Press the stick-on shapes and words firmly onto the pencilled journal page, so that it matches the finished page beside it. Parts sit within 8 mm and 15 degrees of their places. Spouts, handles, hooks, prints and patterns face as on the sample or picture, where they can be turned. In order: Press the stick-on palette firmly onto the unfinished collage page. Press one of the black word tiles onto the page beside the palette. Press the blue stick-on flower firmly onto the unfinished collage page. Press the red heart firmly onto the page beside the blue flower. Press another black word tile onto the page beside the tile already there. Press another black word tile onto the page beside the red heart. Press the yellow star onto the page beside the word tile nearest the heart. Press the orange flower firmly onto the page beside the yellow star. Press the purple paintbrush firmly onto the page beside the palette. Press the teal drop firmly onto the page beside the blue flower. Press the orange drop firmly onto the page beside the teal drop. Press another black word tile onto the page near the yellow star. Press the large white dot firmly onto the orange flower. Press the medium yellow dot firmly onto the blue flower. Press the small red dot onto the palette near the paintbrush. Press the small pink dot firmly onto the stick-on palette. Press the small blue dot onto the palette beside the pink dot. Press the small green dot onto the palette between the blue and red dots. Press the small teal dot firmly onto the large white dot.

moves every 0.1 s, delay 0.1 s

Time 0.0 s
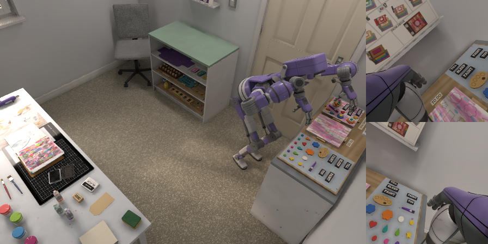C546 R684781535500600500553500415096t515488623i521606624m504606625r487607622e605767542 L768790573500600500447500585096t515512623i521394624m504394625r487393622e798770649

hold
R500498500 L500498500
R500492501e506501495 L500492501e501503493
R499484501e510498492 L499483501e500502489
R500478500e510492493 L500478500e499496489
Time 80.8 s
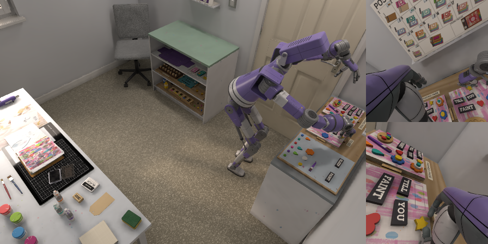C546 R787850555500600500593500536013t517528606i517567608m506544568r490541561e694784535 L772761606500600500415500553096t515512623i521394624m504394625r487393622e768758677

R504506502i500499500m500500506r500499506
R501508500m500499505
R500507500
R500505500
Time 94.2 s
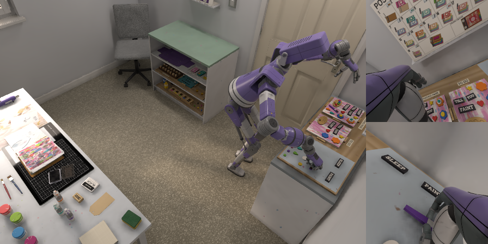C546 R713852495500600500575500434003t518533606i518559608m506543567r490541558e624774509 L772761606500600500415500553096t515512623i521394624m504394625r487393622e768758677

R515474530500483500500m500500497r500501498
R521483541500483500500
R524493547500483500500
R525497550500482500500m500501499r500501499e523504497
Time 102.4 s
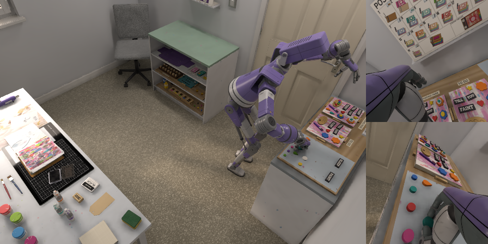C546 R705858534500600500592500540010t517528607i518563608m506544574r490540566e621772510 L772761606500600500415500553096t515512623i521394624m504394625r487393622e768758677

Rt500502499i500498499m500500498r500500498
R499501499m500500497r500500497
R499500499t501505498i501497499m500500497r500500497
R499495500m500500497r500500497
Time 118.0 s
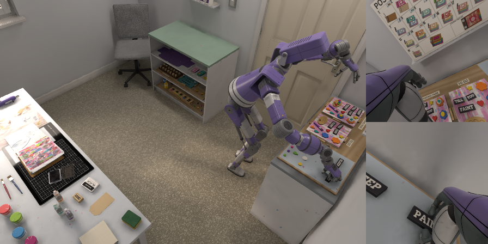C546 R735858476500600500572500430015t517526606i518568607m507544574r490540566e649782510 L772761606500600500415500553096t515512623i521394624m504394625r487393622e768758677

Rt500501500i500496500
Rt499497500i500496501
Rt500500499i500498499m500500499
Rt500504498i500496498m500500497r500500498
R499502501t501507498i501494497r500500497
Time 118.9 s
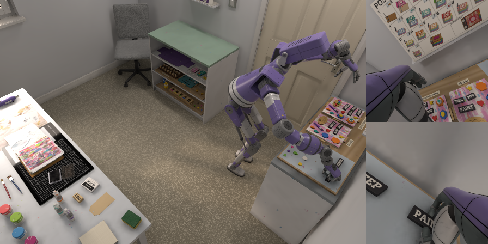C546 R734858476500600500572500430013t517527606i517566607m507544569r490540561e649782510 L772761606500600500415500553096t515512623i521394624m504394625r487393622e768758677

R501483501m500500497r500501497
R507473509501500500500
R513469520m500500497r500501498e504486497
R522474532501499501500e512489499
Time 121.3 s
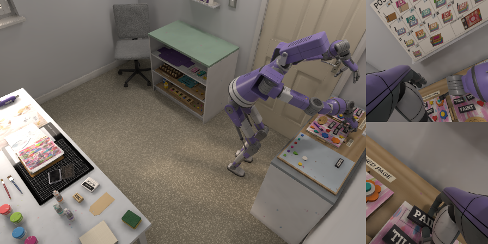C546 R797849570491599508575512435013t517527606i517566608m507545563r490542556e710783562 L772761606500600500415500553096t515512623i521394624m504394625r487393622e768758677

hold
R500500500
hold
hold
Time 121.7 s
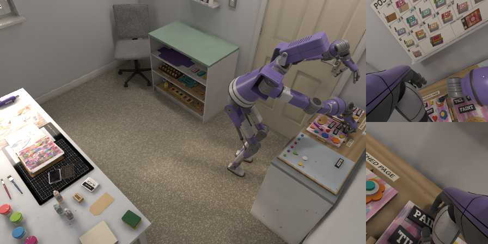C546 R797850570491599508575512435013t517527606i517566608m507545563r490542556e710783563 L772761606500600500415500553096t515512623i521394624m504394625r487393622e768758677

R501504499
R502508499
R502509500500499501500
R501507500t500505498i501494497r500501500
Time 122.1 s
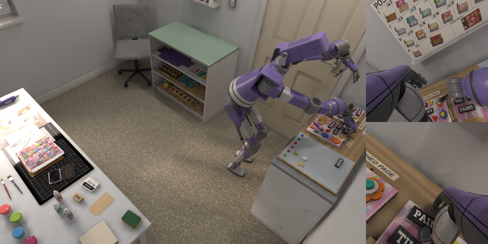C546 R797852570491599508575512435013t517527606i517566608m507545563r490542556e711784565 L772761606500600500415500553096t515512623i521394624m504394625r487393622e768758677

Rt500502499i500498499r500501500
Rt500499500i500501500r500499500
Rt500498500r500499500
Rt500497500i500502501
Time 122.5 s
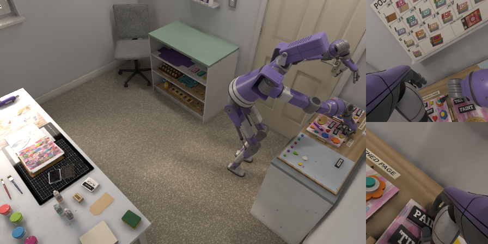C546 R797853570491599508575512435014t517526607i517566607m507545563r490542556e711785566 L772761606500600500415500553096t515512623i521394624m504394625r487393622e768758677

Rt499497500i499503501
Rt499497500i499505501
Ri499505501
R499500499t500500499i499505501
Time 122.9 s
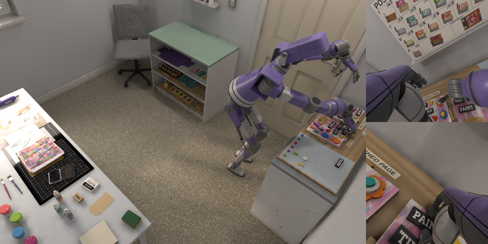C546 R798853570491599508575512435020t516522607i517568607m507545563r490542556e711785566 L772761606500600500415500553096t515512623i521394624m504394625r487393622e768758677

R499495499t500501500i499505501
R500489498499500499500
R504490497496500495500i500501500m500499503r500499502
R506497495493500491500i500498500m500499506r500499505
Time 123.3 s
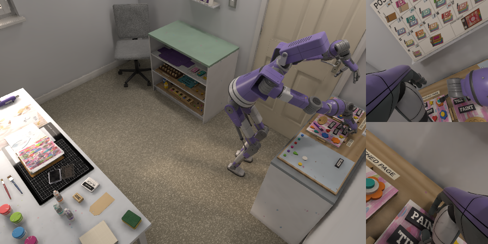C546 R798850569492599506576510435021t516523607i516573608m507545563r490542556e710784563 L772761606500600500415500553096t515512623i521394624m504394625r487393622e768758677

R505503496494500493500m500500506r500498506
R502506498m500500506r500499506
R501508499m500500505r500500505
R500508500m500500504
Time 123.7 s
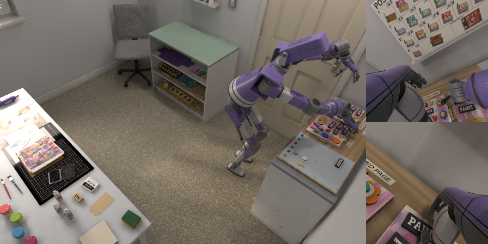C546 R800851568500600500576500435019t516523607i517571608m507544571r490540563e710785563 L772761606500600500415500553096t515512623i521394624m504394625r487393622e768758677

Rt501500500r500500502
hold
hold
R499496499
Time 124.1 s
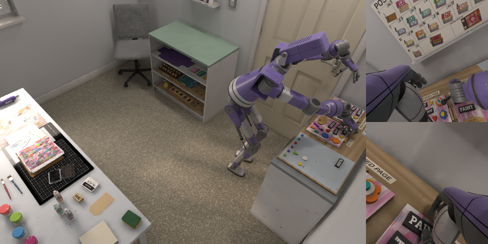C546 R800852568500600500576500435019t516524605i517571608m507544574r490540566e710786563 L771761606500600500415500553096t515512623i521394624m504394625r487393622e768758677

R496487497t502496502i500502500
R484480489500498499500t501496501e488489461
R468481480500496500500t500498500
R456488473500495500500t499500500m500500501
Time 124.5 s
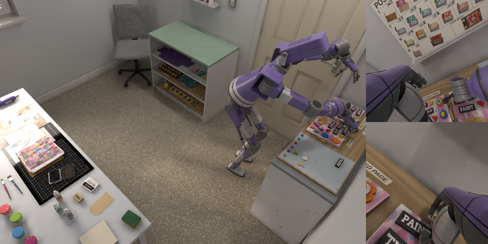C546 R793845564500600500578500437024t517520607i517573608m507544574r490540566e705782549 L772761606500600500415500553096t515512623i521394624m504394625r487393622e768758677

R450494471500495500500
R448498469501495501500e456496447
R449500470501495501500e455494455
R448500469500496501500e453494460
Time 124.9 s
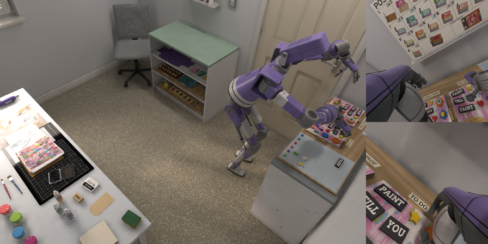C546 R772844551501600500582499443023t517520607i517573608m507544574r490540566e687781527 L772761606500600500415500553096t515512623i521394624m504394625r487393622e768758677

R448501470500496501500e449494464
R449501470501495501500e447494469
R450500469500495501500e444492473
R450500470500495501500e445491479
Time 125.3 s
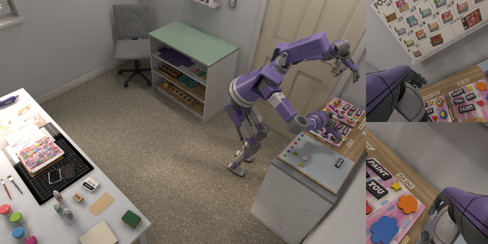C546 R748844536501600500586499449023t517520607i517573608m507544574r490540566e665778513 L772761606500600500415500553096t515512623i521394624m504394625r487393622e768758677

R449500470500495501500e442490483
R450500471501496501500e441489488
R449501470501496501500e440488493
R450501470500495500500e441487498
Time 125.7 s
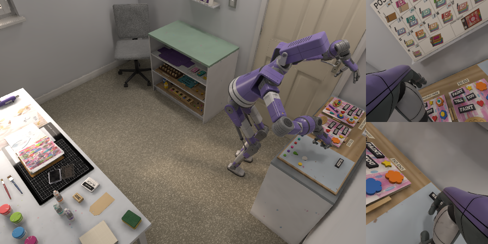C546 R729844525500600500589500454023t517520607i517573608m507544574r490540566e640774508 L772761606500600500415500553096t515512623i521394624m504394625r487393622e768758677

R451503471500495500500e444486502
R453507472500496500500
R459513475500496500500
R474518484500496501500
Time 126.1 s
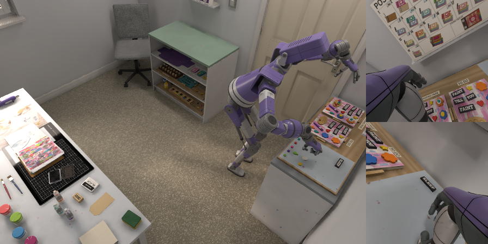C546 R708848513500600500592499461023t517520607i517573608m507544574r490540566e618769510 L771761606500600500415500553096t515512623i521394624m504394625r487393622e768758677

R489519493500497501500
R498512498
R500504500500499500500
R500500500
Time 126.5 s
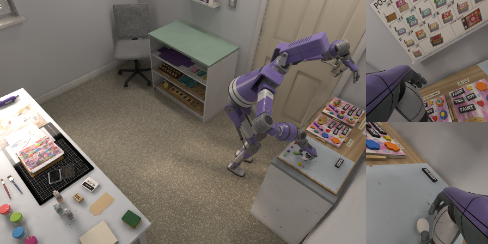C546 R707852512500600500593500464023t517520607i517573608m507544574r490540566e617770510 L772761606500600500415500553096t515512623i521394624m504394625r487393622e768758677

hold
R500501500
R501507500
R500513499
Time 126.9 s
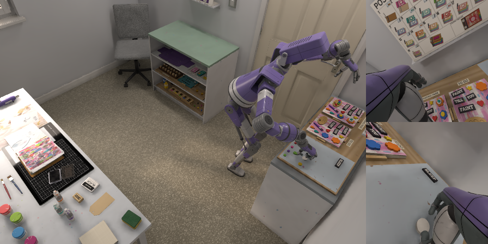C546 R707854512500600500593500463023t517520607i517573608m507544574r490540566e617770510 L772761606500600500415500553096t515512623i521394624m504394625r487393622e768758677

R500514500
R500511500
R500508500500501500500
R500505500
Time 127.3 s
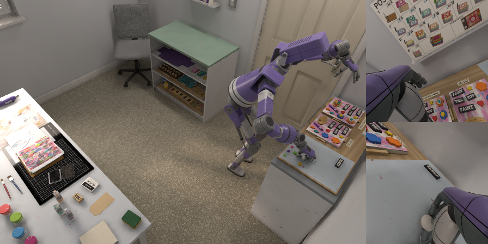C546 R707858512500600500593500463023t517520607i517573607m507544574r490540566e619772510 L772761606500600500415500553096t515512623i521394624m504394625r487393622e768758677

Ri500501500
hold
Rt500503500i500498501
Rt500505500i500496501
Ri500495501
